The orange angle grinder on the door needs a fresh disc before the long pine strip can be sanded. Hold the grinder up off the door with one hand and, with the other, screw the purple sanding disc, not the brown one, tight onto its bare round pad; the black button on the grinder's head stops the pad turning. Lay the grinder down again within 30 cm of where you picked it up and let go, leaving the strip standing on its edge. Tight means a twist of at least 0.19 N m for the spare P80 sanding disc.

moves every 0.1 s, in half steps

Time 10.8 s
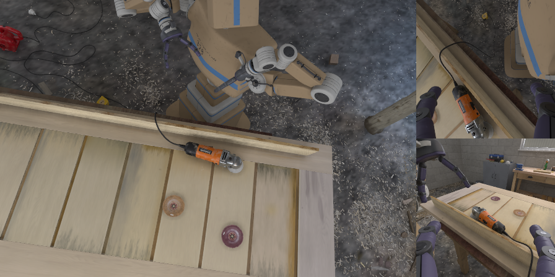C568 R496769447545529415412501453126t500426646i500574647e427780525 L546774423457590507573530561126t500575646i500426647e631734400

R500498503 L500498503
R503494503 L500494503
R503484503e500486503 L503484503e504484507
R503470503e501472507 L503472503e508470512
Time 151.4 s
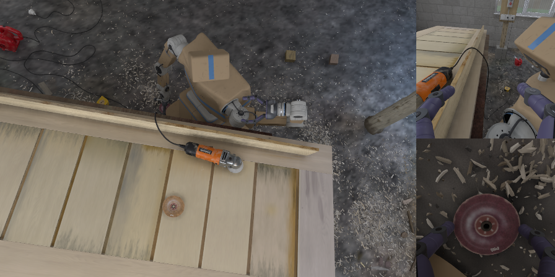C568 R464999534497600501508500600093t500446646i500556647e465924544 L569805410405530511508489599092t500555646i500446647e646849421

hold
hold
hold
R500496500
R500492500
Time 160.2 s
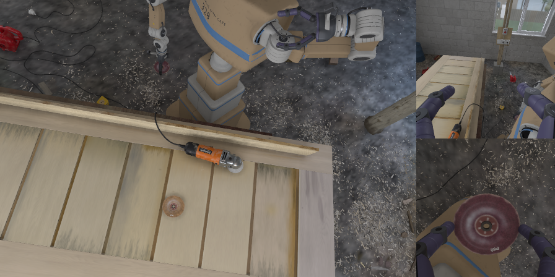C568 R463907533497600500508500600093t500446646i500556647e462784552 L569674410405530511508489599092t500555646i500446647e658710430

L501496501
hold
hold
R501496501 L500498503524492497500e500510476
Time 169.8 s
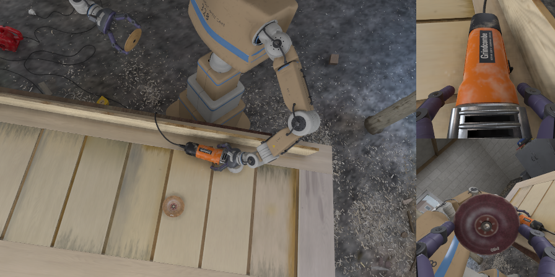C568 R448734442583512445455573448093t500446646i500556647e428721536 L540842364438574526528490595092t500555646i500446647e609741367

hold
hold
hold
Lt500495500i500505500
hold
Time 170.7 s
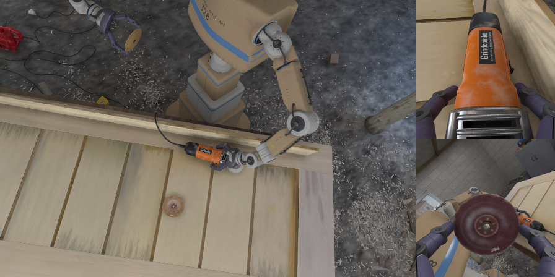C568 R448734442583512445455573448093t500446646i500556647e428721536 L540843364438574526528490595079t500549646i500454647e608742367

Lt500497500i500505500
Lt500496500i500505500
Li500505500
Lt500497500i500505500
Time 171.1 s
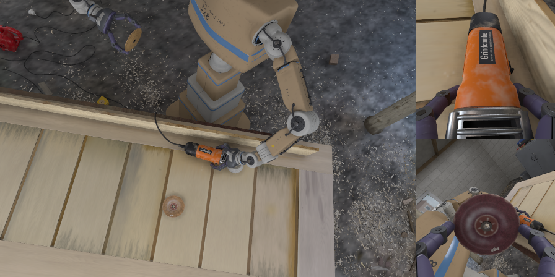C568 R448734442583512445455573448093t500446646i500556647e428721536 L540843364438574526528490595071t500546646i500459647e608742367

Lt500497500i500505500
Lt500497500i500505500
Lt500496500i500505500
Lt500495500i500505500
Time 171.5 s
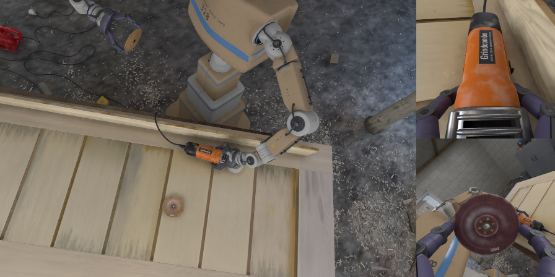C568 R448734442583512445455573448093t500446646i500556647e428721536 L540843364438574526528490595062t500542646i500464647e608742367

Lt500495500i500505500
Lt500495500i500501500
Lt500493499i500511498
Lt500479495i500531490
Lt500467489i500548478
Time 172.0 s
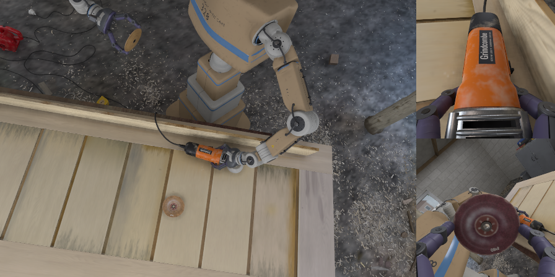C568 R448734442583512445455573448093t500446646i500556647e428721536 L539843364438574526528490595052t500536645i500467646e608742367

Lt500466488i500551475
Lt500466488i500552473
Li500553473
L501494501500502500500i500552474
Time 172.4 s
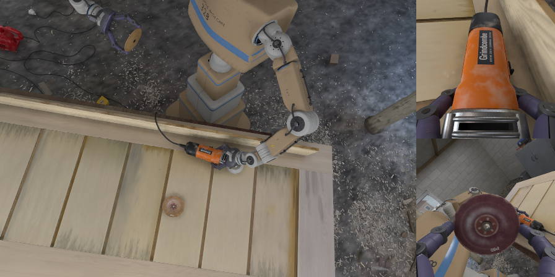C568 R448734442583512445455573448093t500446646i500556647e428721536 L539843364438574526528490596051t500534645i500467646e608742367

hold
hold
hold
hold
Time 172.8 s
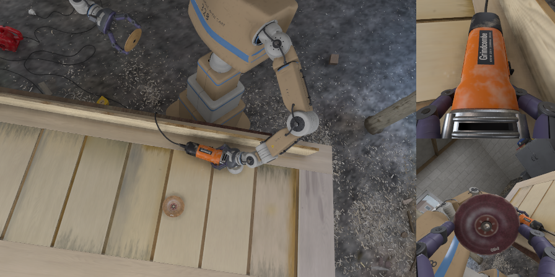C568 R448734442583512445455573448093t500446646i500556647e428721536 L539843364438574526529491595051t500534645i500466646e608742367

R503496506499500501500 L506476500497500494500
R504496507 L513456496496500487500
R504496507499502501500 L519426491494500481500
L523404493491502476500
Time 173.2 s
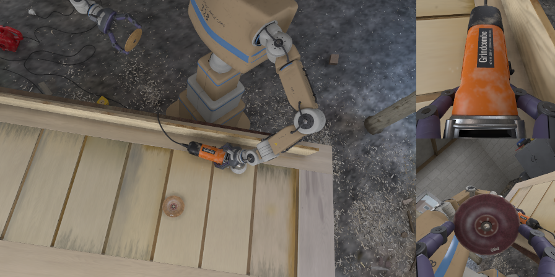C568 R448734442582512444454572448093t500446646i500556647e428721537 L543835362447581523527491596051t500533645i500466647e612736367

L523394493489502473500
L524382491491502473500
L520380490493502474500
L516380494493502477500
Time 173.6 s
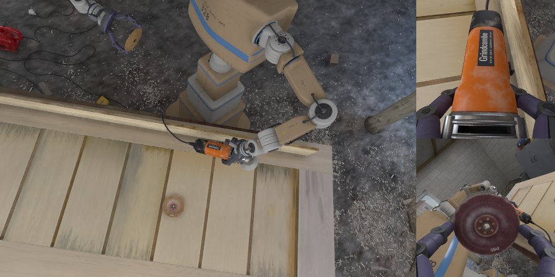C568 R448734442582512444454572448093t500446646i500556647e428721537 L549814360464592518527492596051t500533645i500466647e619726369

L509384498492504483500
L501388501491508487500
L488406511490518498500
L476420519490528507500
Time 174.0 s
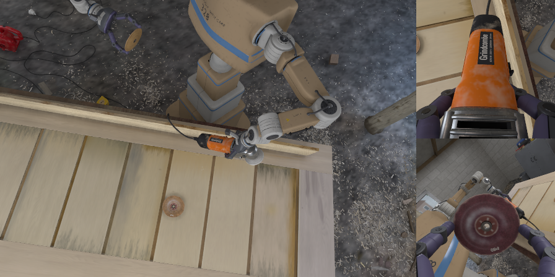C568 R448734442582512444454572448093t500446646i500556647e428721537 L548795361471595514536497593051t500534645i500466647e619722369

L469436525491534514500
L468444527491536517500
L470448527491536519500
L470448527491534519500
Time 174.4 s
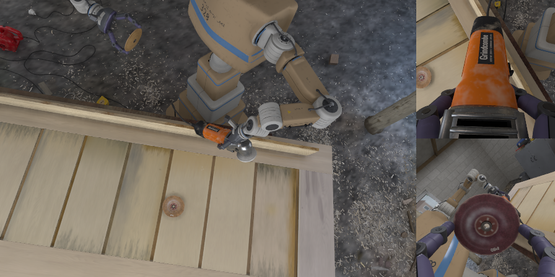C568 R448734442582512444454572448093t500446646i500556647e428721537 L542786366465592516558508581051t500534645i500466647e618721369

L473450527491532519500
R501496504 L472452528491534519500
L473454527491534519500
L473454527492534518500
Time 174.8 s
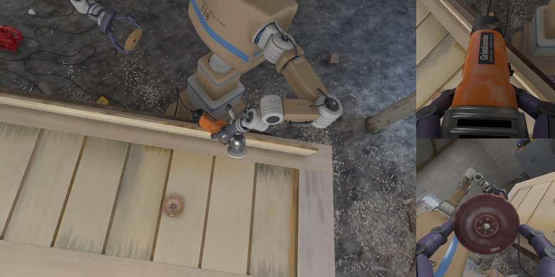C568 R448734442582512444454572448093t500446646i500556647e428721537 L536779370458589518572521566051t500534645i500466647e618720369

L473454527491534517500e487490495
L475456529489534518500e490492495
L475458529491532519500e493492498
L476460530492532518500e490492495
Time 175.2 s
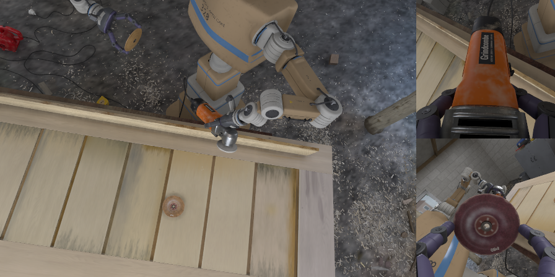C568 R448734442582512444454572448093t500446646i500556647e428721537 L529772377451584523583536542051t500534645i500467647e617719368

L475460529491534519500e486492497
L476462527491532519500e490494495
L476464530491532519500e486494497
L479466527492530518500e487494495
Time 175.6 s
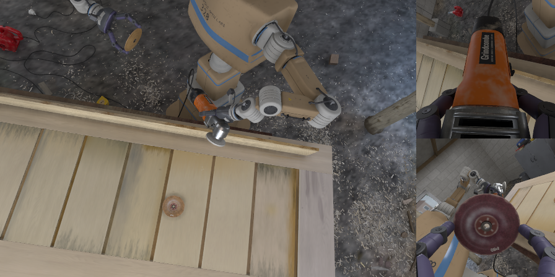C568 R448734442582512444454572448093t500446646i500556647e428721537 L523766382447579529585550518051t500535645i500467647e615718367

L488474519495520513500e492496497
Le493500498
hold
hold
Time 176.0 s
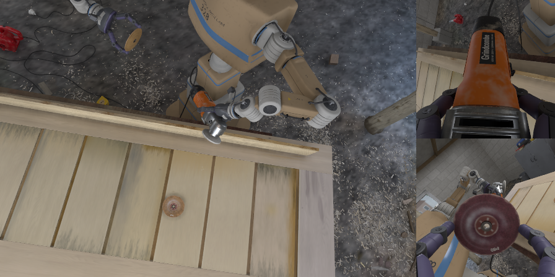C568 R448734442582512444454572448093t500446646i500556647e428721537 L522765384445578531583554513051t500535645i500468647e615718367

hold
hold
hold
R501496507
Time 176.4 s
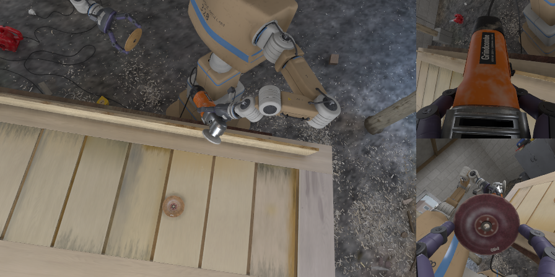C568 R448734442582512444454572448093t500446646i500556647e428721537 L522765384445578531583554513051t500535645i500468647e615718367

hold
hold
hold
R501498504
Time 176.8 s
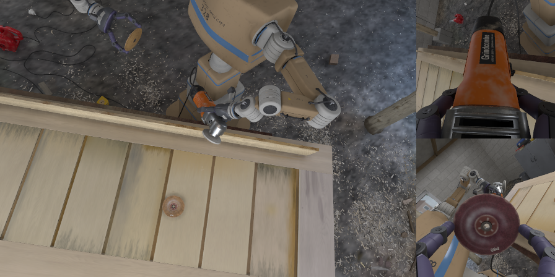C568 R448734442582512444454572448093t500446646i500556647e428721537 L522765384445578531583554513051t500535645i500468647e615718367

hold
hold
L492480515495514507500
L483472526492528515500
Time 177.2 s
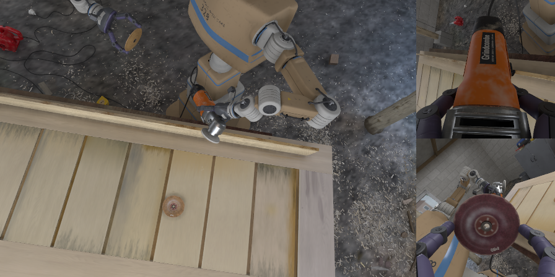C568 R448734442582512444454572448093t500446646i500556647e428721537 L522764384445577532583555510051t500536645i500468647e615718367

L477470531491534519500t500464487
L479472530491532519500e482492495
L477472531489532521500e480494493
L479474530489532521500e480492493
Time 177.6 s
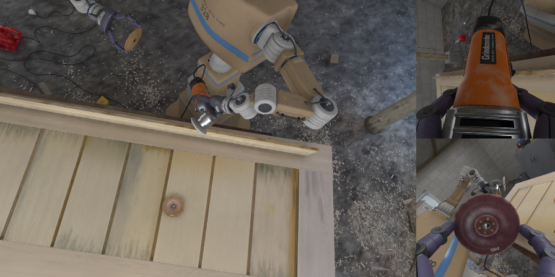C568 R448734442582512444454572448093t500446646i500556647e428721537 L515760392443571541572568482051t500536645i500468647e612717366

L480478532491532519500e478492493
L480478532491530519500
L480478532489532521500
L482480530489532521500
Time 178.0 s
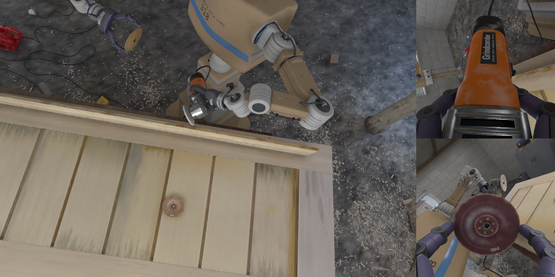C568 R448734442582512444454572448093t500446646i500556647e428721537 L511757398443566549554575462051t500536645i500469647e608716365

L482482530491532519500
L482484530491530519500
L480484532490530522500
L481486533490530522500
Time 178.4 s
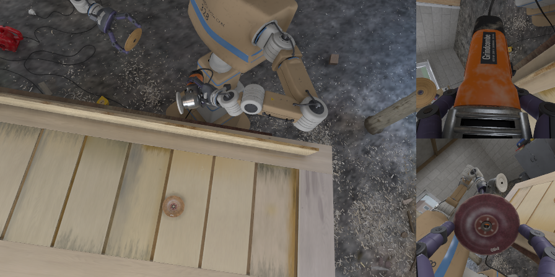C568 R448734442582512444454572448093t500446646i500556647e428721537 L507756403445562556535578448051t500536645i500469647e603716363

L483488532489530521500
L483488532489530521500
L483490532490532522500
R504498504 L484492533490532522500
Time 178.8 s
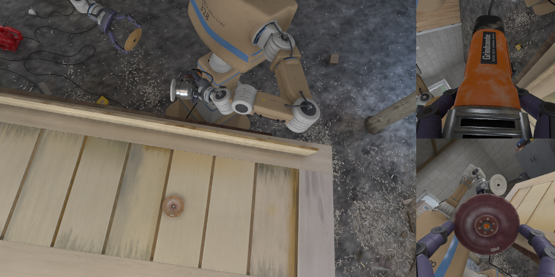C568 R448734442582512444454572448093t500446646i500556647e428721537 L502756411449558564506577436051t500537645i500469647e597717362

R511498498 L484490530490530522500e463494495
R522500491 L486492532490528522500e465492497
R536502483 L484492533490530522500
R544504477 L486494532490530522500
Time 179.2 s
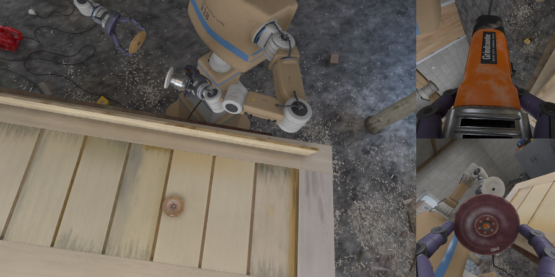C568 R452734440582512444454572448093t500446646i500556647e428721536 L499756416454555570482572433051t500536645i500469647e590716361

R551504470 L486494532489530524500
R551504470 L487494531490526522500
R545502475 L490492525492520518500
R538502482 L495492518495516513500
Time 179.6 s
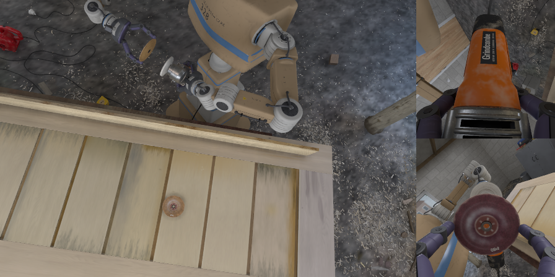C568 R463736432582512444454572448093t500446646i500556647e429723532 L496757423460552575457562434051t500536645i500469647e583717361

R522500491 L498492510497508506500
R510498499 L501492504
hold
L503490503499500501500
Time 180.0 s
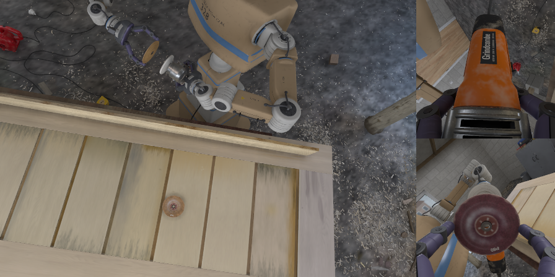C568 R465736431582512444454572448093t500446646i500556647e429723531 L495757424461552576454561435051t500536645i500469647e581717361

hold
hold
L503490500
hold
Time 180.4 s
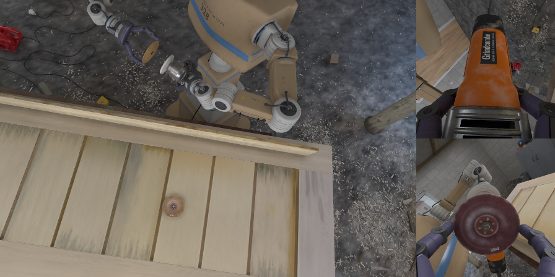C568 R465736431582512444454572448093t500446646i500556647e429723531 L495757424461552576454560435051t500536645i500469647e581717361

hold
hold
hold
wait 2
R503496503
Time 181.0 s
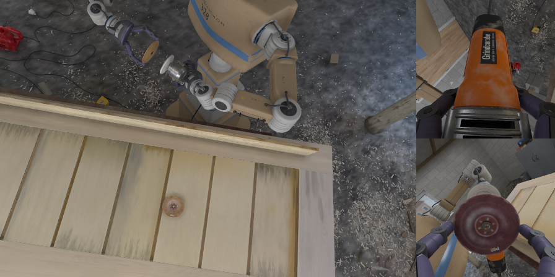C568 R465736431582512444454572448093t500446646i500556647e429723531 L495757424461552576454560435051t500536645i500469647e581717361

R504494499
R507492496500498500500
R509492495
R509492495
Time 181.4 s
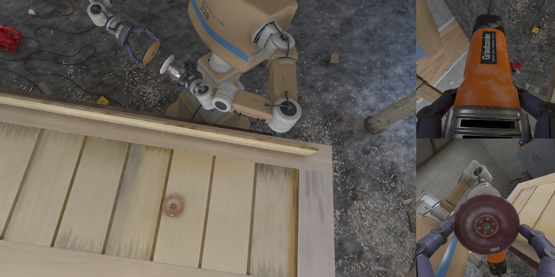C568 R466735429583512445454572448093t500446646i500556647e429723529 L495757424461552576454560435051t500536645i500469647e581717361

R510492496
R509492498500498503500
R507492496
R509494495
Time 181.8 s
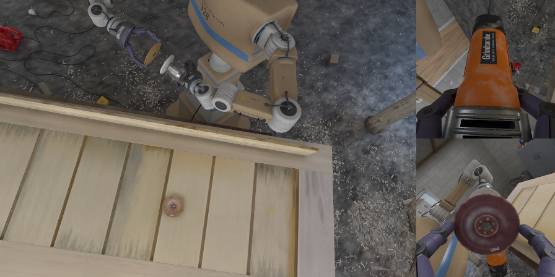C568 R467734428583513446454571447093t500446646i500556647e430722527 L496757424461552576454560435051t500536645i500469647e581717361

R509494495
R507492496500500500500
R507492496
R507492496501498501500
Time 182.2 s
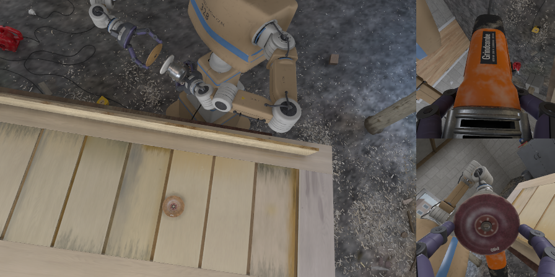C568 R468734426583513446454572447093t500446646i500556647e430721525 L496757424461552576454560435051t500536645i500469647e581717361

R507492496
R509492495
R507492496
R509492498
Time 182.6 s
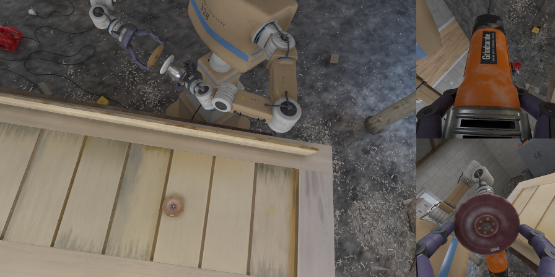C568 R470732424583514447454572447093t500446646i500556647e431720523 L496757424461552576454560435051t500536645i500469647e581717361

R509492498500498500500
R510494496
R510496496
R509498498
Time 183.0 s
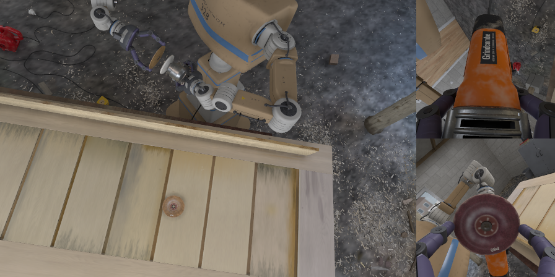C568 R471732422584514448455572447093t500446646i500556647e432720521 L496757424461552576454560435051t500536645i500469647e581717361

R510498499
R510498499
R511498501
R510498499
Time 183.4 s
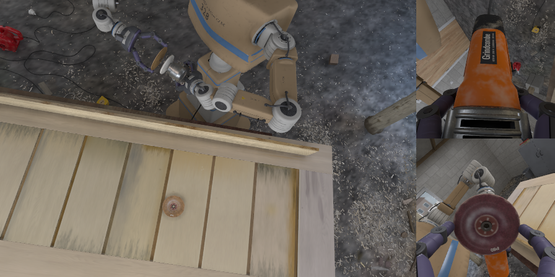C568 R473732421584514448455572447093t500446646i500556647e432720520 L496757424461552576454560435051t500536645i500469647e581717361

R510498499
R510498499
R511498501
R511498501
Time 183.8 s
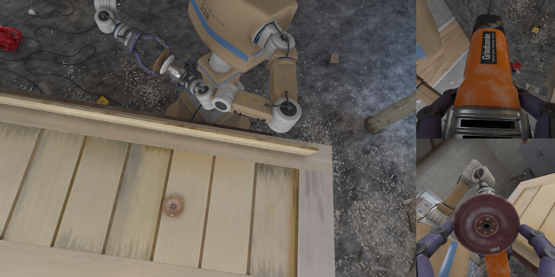C568 R475733420584514448455572447093t500446646i500556647e432720519 L496757424461552576454560435051t500536645i500469647e581717361

R510500499
R510500499
R511498498
R511498498
